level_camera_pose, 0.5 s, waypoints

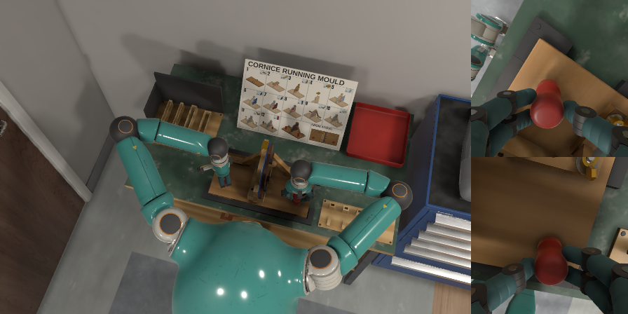R 167 1640 635, 2 100 0, 100 -2 1, 23, tips 0 -21 145, 12 20 146, -12 19 146. L -101 1630 713, 2 100 0, -27 1 96, 24, tips 0 20 145, 12 -21 146, -12 -20 146. Base. Camera 1718, -3 90 44, 100 3 0
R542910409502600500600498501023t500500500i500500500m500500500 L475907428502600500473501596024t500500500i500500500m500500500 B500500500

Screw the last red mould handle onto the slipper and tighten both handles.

R542910408503600500600497501009t500513496i500489497m500491497 L475910428502600500473501596009t500488496i500510497m500509497
